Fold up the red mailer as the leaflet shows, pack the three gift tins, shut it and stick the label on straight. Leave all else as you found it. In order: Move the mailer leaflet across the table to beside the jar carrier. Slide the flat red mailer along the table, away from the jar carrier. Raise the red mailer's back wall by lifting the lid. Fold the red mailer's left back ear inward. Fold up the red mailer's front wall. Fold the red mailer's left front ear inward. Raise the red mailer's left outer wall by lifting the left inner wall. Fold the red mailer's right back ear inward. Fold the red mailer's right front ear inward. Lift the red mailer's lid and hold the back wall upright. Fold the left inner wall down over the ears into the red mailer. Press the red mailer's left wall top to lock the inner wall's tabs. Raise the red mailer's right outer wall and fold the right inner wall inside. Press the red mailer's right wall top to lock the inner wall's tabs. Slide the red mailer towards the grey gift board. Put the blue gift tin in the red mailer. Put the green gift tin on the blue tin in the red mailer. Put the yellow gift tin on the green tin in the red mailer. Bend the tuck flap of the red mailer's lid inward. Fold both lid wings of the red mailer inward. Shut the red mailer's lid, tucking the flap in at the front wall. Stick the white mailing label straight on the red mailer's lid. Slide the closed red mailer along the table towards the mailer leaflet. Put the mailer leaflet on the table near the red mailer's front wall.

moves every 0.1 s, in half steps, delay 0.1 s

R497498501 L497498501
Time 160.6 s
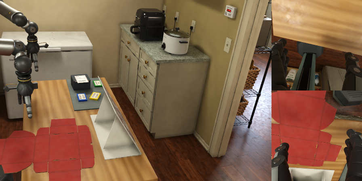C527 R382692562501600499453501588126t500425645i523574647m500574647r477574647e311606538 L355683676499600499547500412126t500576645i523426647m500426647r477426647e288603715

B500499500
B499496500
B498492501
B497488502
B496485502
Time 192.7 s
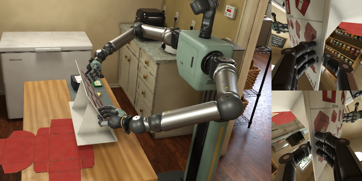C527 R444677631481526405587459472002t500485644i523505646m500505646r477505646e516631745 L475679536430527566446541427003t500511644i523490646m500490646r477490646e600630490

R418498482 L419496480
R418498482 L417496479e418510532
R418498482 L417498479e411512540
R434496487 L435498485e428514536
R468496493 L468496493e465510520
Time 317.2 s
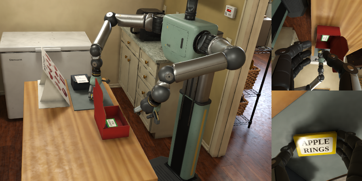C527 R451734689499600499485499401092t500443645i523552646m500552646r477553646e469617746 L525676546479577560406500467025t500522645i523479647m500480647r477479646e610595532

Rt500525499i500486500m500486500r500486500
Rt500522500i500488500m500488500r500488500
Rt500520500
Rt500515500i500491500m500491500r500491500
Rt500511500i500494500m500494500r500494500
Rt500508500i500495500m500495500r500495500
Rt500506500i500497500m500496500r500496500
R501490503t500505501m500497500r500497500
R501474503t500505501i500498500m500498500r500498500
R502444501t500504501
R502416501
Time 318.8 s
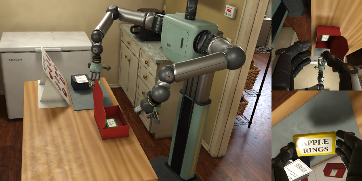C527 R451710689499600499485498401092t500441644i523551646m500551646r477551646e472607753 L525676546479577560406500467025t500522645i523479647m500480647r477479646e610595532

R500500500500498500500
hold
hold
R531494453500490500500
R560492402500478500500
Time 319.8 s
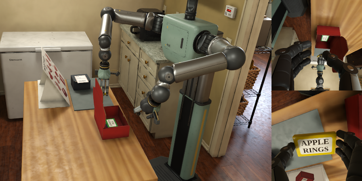C527 R468709659500600499509499400092t500441644i523551646m500551646r477551646e465606725 L525676545479577560406500467025t500522645i523479647m500480647r477479646e610595532

R547498377500484500500e511504365
R543498375500484500500e521502367
R542500372498484499500e532508372
R541508376498486499500e540512378
R536524383497488501500e547522383
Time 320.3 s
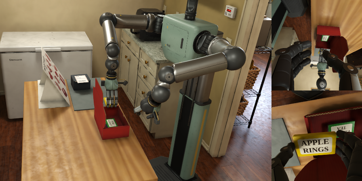C527 R480709624500600499525499403092t500441644i523551646m500551646r477551646e468608690 L525676545479577560406500467025t500522645i523479647m500480647r477479646e610595532

R519564421497492501500e542548414
R503598458498496499500e534566441
R493584491
R495546502t500502500i500499500
R498514506t500501500m500499500r500499500
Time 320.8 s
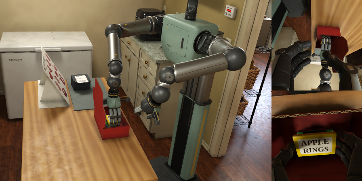C527 R485726604501600500532499405092t500441644i523551646m500551646r477551646e478619669 L525676545479577561406500467025t500522645i523479647m500480647r477479646e610595532

R502502505499498502500t500499500i500501500m500501500r500501500
hold
R501498503t500499500i500502500m500502500r500502500
Rt500499500
Rt500497500i500504500m500504500r500504500
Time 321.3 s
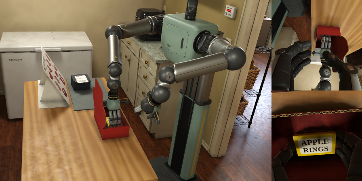C527 R484728605500600499532499405094t500440644i523552646m500552646r477552646e479620669 L525676545479577560406500467025t500522645i523479647m500480647r477479646e610595532

Rt500495500i500508500m500508500r500507500
Ri500508500m500508500r500508500
Rt500498500
hold
Rt500501501
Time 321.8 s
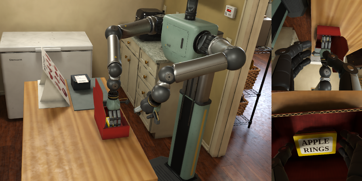C527 R484728605500600499532499405107t500436644i523561647m500561647r477561647e479620669 L525676545479577560406500467025t500522645i523479647m500480647r477479646e610595532

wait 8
R500500504
hold
R500498504
hold
hold
R500478504
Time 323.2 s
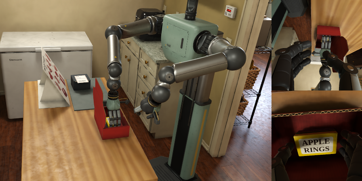C527 R484729605500600499532499405107t500437645i523561647m500561647r477561647e478620670 L525676545479577560406500467025t500522645i523479647m500480647r477479646e610595532

R502452505
R506416511498502499500
R511390524494506498500t500502500i500498500m500498500r500498500
R512396558484516491500t500505500i500495500m500494500r500494500e449448602
R508418591474524484500t500509500i500491500m500491500r500491500e441470655
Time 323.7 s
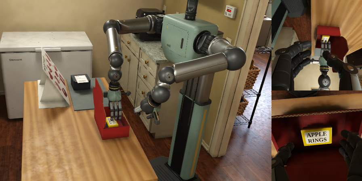C527 R485712607501600497531497405106t500437645i523561647m500561647r477561646e474611676 L525676545479577561406500467025t500522645i523479647m500480647r477479646e610595532

R505434609468530479500t500511500i500489500m500489500r500489500e450480690
R505446609468532478500i500489500m500489500r500489500
R490452598468532469500t500507500i500489500m500489500r500489500
R468456580468534453500t500506500i500488500m500489500r500489500
R440460559472536440500t500506499i500488500m500488500r500488500 L491500496498498499500
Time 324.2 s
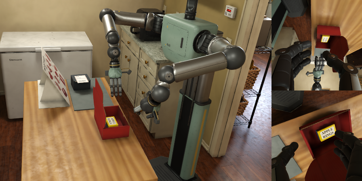C527 R486695632514593467501467406081t500448645i523547646m500546646r477546646e464608725 L525676546479577560406500467025t500522645i523479647m500480647r477479646e610595532

R418470534475532428500t500508499i500488500m500488500r500488500 L463504490493492497500e465514500
R403474517475530422500t500509500i500488500m500488500r500488500 L444508484489486495500e454516502
R398476510477528422500t500510500i500488500m500488500r500488500 L439510480489484495500e449504506
R398476508478528421500t500510500i500488500m500488500r500488500 L438506482489484495500
R403476508476528420500t500511500i500495500m500495500r500495500 L442504483489484495500
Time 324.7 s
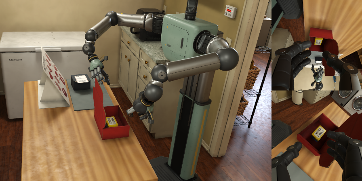C527 R465685641551559437449463423053t500458645i523529647m500529647r477529647e470618748 L515678542477581554409501459025t500522645i523479647m500480647r477479646e602596532

R406476510476528420500t500512500i500495500m500495500r500495500 L442504483489484495500
R408478510476528420500t500512500i500498500 L442506483486484496500
R427484508480524435500t500503500i500499500m500499500r500499500 L452504486488488497500
R467494501490512467500t500509498i500494499m500494499r500494499 L478502495
Rt500502500i500499500m500499500r500499500 L498500499
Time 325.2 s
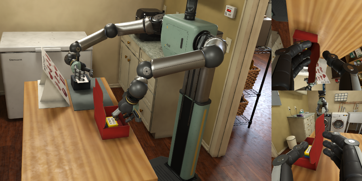C527 R440678643555504417417497445031t500472645i523522647m500521647r477521647e471636739 L498680537474587542415500447025t500522645i523479647m500480647r477479646e588596535

R508496497t500505500
R507498499500502500500t500508498i500497499m500497499r500497499
Rt500500501i500501500m500502500r500501500
Rt500500501
hold
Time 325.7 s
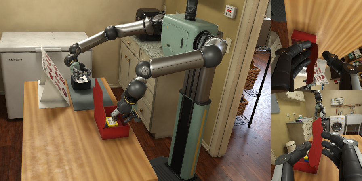C527 R439678643553501415415500447022t500479644i523518646m500518646r477518646e471638738 L498680537474587541415500447025t500522645i523479647m500480647r477479646e587596535

hold
R507498499
hold
R504498500
hold
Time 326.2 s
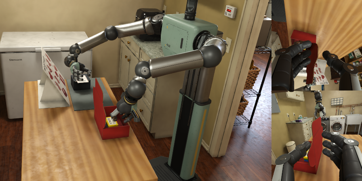C527 R439678643553501415415500447026t500477645i523520646m500521646r477520646e471639738 L498680537474587541415500447025t500522645i523479647m500480647r477479646e587596535

hold
hold
B497507493
B490519481
B483533467
B479544457
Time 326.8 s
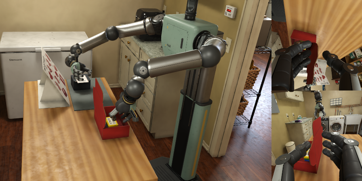C527 R440679645551500414414501449026t500477645i523520646m500521646r477520646e476638739 L496680538475588541414500449025t500522645i523479647m500480647r477479646e587596534

B477550452
R509496495500500500500 B476550452
B479544456
B484534465
B490521478
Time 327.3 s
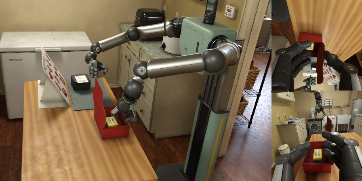C527 R463677655536501407407500464026t500477645i523520646m500521646r477520646e511639743 L499680540482587545407499464025t500522645i523479647m500480647r477479646e586596522

R495502507
hold
hold
hold
hold
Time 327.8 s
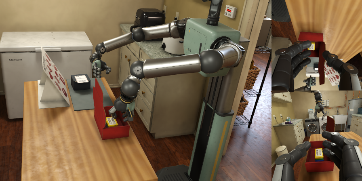C527 R465678658532500405405501468026t500477645i523520646m500521646r477520646e518639743 L497680542484588546405500468025t500522645i523479647m500480647r477479646e584596520

hold
L505498498
hold
hold
hold
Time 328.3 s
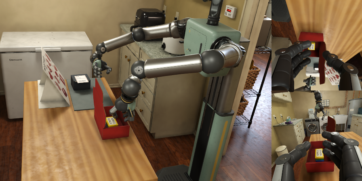C527 R466678657532500405405500468026t500477645i523520646m500521646r477520646e519639743 L498680541484587546405500468025t500522645i523479647m500480647r477479646e585596519

R482498462 L472510529
R461498424 L443524556501500498500
R452500405 L427534567
R454502406501502498500 L431538564501500498500
R481498404 L449550563501500498500
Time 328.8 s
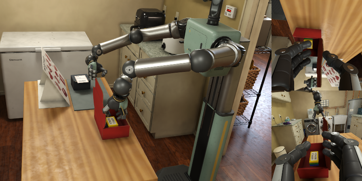C527 R458678645533500405405501467026t500477645i523520646m500521646r477520646e513639728 L487685551485587546405501468025t500522645i523479647m500480647r477479646e574600527

R508494407t500503499i500499500m500499500r500499500 L471562557t500498500i500502500m500502500r500501500
R519494432t500506499i500496500m500496500r500496500 L489552541t500495500i500506500m500505500r500504500
R519496456i500494500m500494500r500494500 L499534523m500506500r500506500
R514498473t500505500i500496500m500492500r500496500 L499522513t500495500i500506500m500506500r500504500
R511498479t500504500i500496500m500496500r500496500 L500520511t500495500i500506500m500506500r500504500
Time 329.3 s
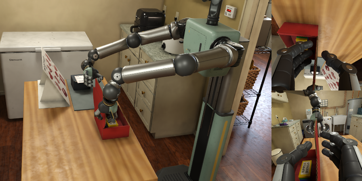C527 R457678624532500405405501468020t500481645i523517646m500518646r477517646e510641713 L479698564486587547405502468018t500519645i523483647m500483647r477482646e563609536

R507498488t500504500i500496500m500496500r500496500 L499512506t500495500i500506500m500506500r500504500
Rt500504500i500496500m500496500r500496500 L501502503t500495500i500506500m500506500r500504501
Rt500504500i500496500m500496500r500496500 Lt500495500i500506499m500506499r500504500
Rt500504500i500496500m500496500r500496500 Lt500495500i500506500m500506500r500505500
Rt500504500i500496500m500496500r500496500 Lt500495500r500506500
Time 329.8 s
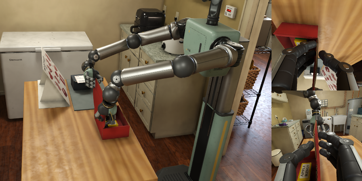C527 R458678621532500405405501468007t500486645i523512646m500511646r477512646e510642713 L478701565486587547405502468004t500513645i523491647m500491647r477488647e563610537

Rt500504500i500496500m500496500r500496500 Lt500499500i500501500m500501500r500505500
Rt500504500i500496500m500495500r500496500 Lm500500499r500505500
R504498500t500501500i500501500m500501500r500501500 Lt500489495i500507497m500507497r500504498
Rt500509496i500496498m500496498r500496498 Lt500480489i500513494m500513494r500508495
Rt500519489i500491495m500491495r500491495 Lt500473484i500516492m500516492r500512493
Rt500525485i500486494m500486494r500487494 L504498502m500515493
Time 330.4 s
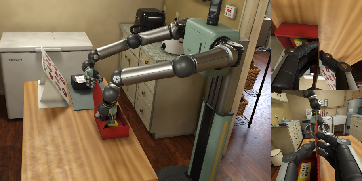C527 R458678621532500405405501468000t500490645i523508646m500507646r477507646e510642713 L478701565486587547405502468000t500510645i523495647m500494647r477494646e563610537

Rt500523486i500487494m500487494
Rm500487494
R506498502498500504500 L504498502
R512498503491500526500
R519500506483500549500
R521502507478500560500
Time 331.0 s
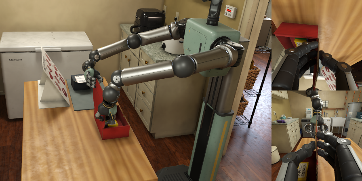C527 R459678621532500405406487469000t500492644i523507646m500506646r477506645e511642714 L478701565486587547405502468000t500509644i523495646m500495646r477494646e562610537

R521504507478500567500
R521508507478500567500i500484493r500492496
R519512506478502567500
R515514505477502568500
R515518505477500568500
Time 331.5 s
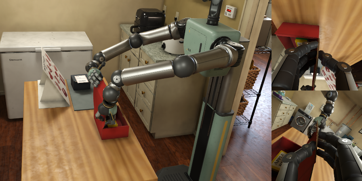C527 R464680623532499405432430478000t500492644i523510647m500507646r477504645e513644723 L478701565486587547405502468000t500509644i523495646m500495647r477494646e562611537

R514520504478500567500i500482492r500493497
R510520502478502567500
R507522503479502569500
R506522502479502569500
R502522501478502567500
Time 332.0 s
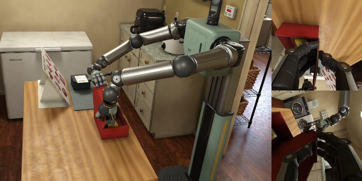C527 R466685624532500405487401496000t500492644i523509646m500507646r477505646e514645726 L478701565486587547405502468000t500509644i523495646m500495647r477494646e562611537

R500522500478500567500
R498520499478500567500
R496518498479502563500
R499510497487502540500
Rt500522487i500485493r500490495
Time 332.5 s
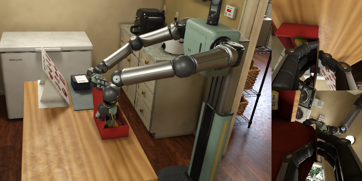C527 R465690623532500405543411515000t500492644i523508646m500507646r477506646e515648722 L478701565486587547405502468000t500509644i523495646m500495647r477494646e562611537

hold
hold
R504496502504500491500t500512494i500492497m500493497r500495498
R504494502507500479500t500501500i500499500m500499500r500500501
R504492500509500474500t500499500i500501500m500501500r500501500
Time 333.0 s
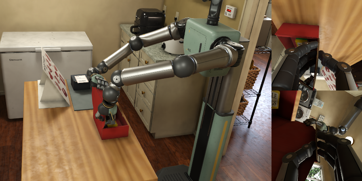C527 R465690623532500405541410514000t500491644i523508646m500507646r477506646e515648722 L478701565486587547405502468000t500509644i523495646m500495647r477494646e562611537

R506490502509500474500
R504488506510500472500t500499499i500501499m500500499r500500499
R498490519512498472500m500500499r500501499
R486490548512492497500t500495500i500503500m500504500r500505500
R474490574511486524500t500490501i500508500m500510500r500512500
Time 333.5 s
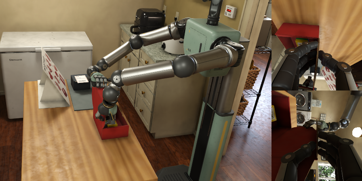C527 R465688626533501406518402505002t500490643i523512646m500510646r477508646e514646724 L478701565486587547405502468000t500509644i523495646m500495647r477494646e562611537

R476488566515474550500t500489501i500510500m500513499r500512500
R484484543520464570500i500507500m500509500r500509500e465422456
R488478528521460577500m500504500e467408455
R493480521522460575500t500497500
R496482518519468563500
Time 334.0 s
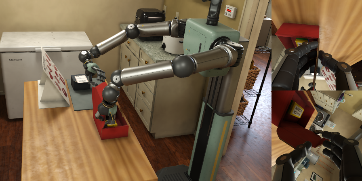C527 R459685640547538420566425503025t500479645i523521646m500522646r477521646e508627720 L478701565486587547405502468000t500509644i523495646m500495647r477494646e563611537

R500490515513476545500
R499492513511480535500
R498492510511482535500
R498492510511482540500
R497492512514478548500
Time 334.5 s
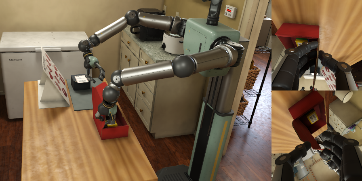C527 R457683644541565436589457512026t500478645i523521646m500522646r477521646e506604716 L478701565486587547405502468000t500509644i523495646m500495647r477494646e563610537

R497492512516474553500
R489506500517476551500
R478524482517480547500e498490460
R479524478512488532500
R491512490505494513500
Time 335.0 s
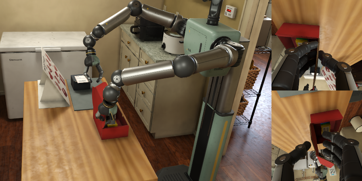C527 R453686643518586453596495528026t500477645i523521646m500522646r477521646e508589713 L478701565486587547405502468000t500509644i523495646m500495647r477494646e562611537

R500500500
hold
hold
hold
R506536476497494507500e489540484
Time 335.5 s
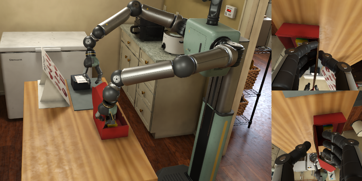C527 R452686643516587454596498529026t500477645i523521646m500522646r477521646e508589711 L478701565486587547405502468000t500509644i523495646m500495647r477494646e563610537

R508570456495488511500t500501500i500499500e483570473
R510566463497492507500t500504500i500495500m500496500r500496500e487564470
R508540477t500506500i500494500m500494500r500494500e493546482
R508524486m500491500r500492500e496532485
R508518491t500504500i500495500m500496500r500496500e497532488
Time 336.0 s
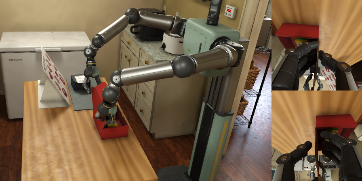C527 R453700635514587453594503535019t500481645i523517646m500518646r477517646e505600707 L478701565486587547405502468000t500509644i523495646m500495647r477494646e563610537

R507508494t500504500i500495500m500496500r500496500
Rt500504500i500495500m500496500r500496500
R502498501t500504500i500495500
Rt500504500i500495500m500496500r500496500
Rt500504500i500495500m500496500r500496500
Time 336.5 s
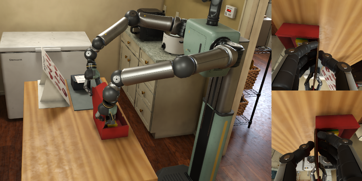C527 R453702634514587453594504534007t500486645i523510647m500511646r477511646e505603707 L478701565486587547405502468000t500509644i523495646m500495647r477494646e563611537

Rt500504500i500495500m500496500r500496500
Rt500502500m500496500r500496500 Lm500516492r500511495
Rt500499500i500500499m500496500r500496500
Rt500509496i500494497m500496498r500497498
Rt500519490i500490495m500492496r500493496
R502498501t500526485i500486494m500489494r500489494
